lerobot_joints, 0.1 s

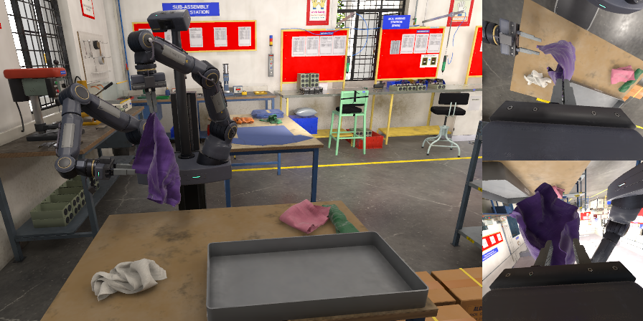R joints 29 42 10 93 46 85 44, 454 -154 274, -11 99 -13, -99 -11 0, 40. L joints -39 47 16 35 -29 115 -120, 466 -52 498, 0 6 -100, -31 95 5, 2. Torso joints 579. Base. Camera 1581 164 665, -95 7 -32, 9 100 -3
{"right_j1.pos": 29.5, "right_j2.pos": 42.0, "right_j3.pos": 10.5, "right_j4.pos": 92.6, "right_j5.pos": 45.9, "right_j6.pos": 85.2, "right_j7.pos": 44.4, "right_grip.pos": 37, "left_j1.pos": -38.6, "left_j2.pos": 47.2, "left_j3.pos": 15.6, "left_j4.pos": 35.0, "left_j5.pos": -28.9, "left_j6.pos": 115.1, "left_j7.pos": -119.8, "left_grip.pos": 2, "t1.pos": 579.3, "forward.pos": 0.0, "left.pos": 0.0, "turn_left.pos": 0.0}

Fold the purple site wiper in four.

{"right_j1.pos": 28.8, "right_j2.pos": 42.0, "right_j3.pos": 10.7, "right_j4.pos": 93.6, "right_j5.pos": 46.4, "right_j6.pos": 83.8, "right_j7.pos": 44.2, "right_grip.pos": 37, "left_j1.pos": -38.7, "left_j2.pos": 47.2, "left_j3.pos": 15.6, "left_j4.pos": 35.0, "left_j5.pos": -28.9, "left_j6.pos": 115.1, "left_j7.pos": -119.8, "left_grip.pos": 0, "t1.pos": 579.3, "forward.pos": 0.0, "left.pos": 0.1, "turn_left.pos": 0.0}
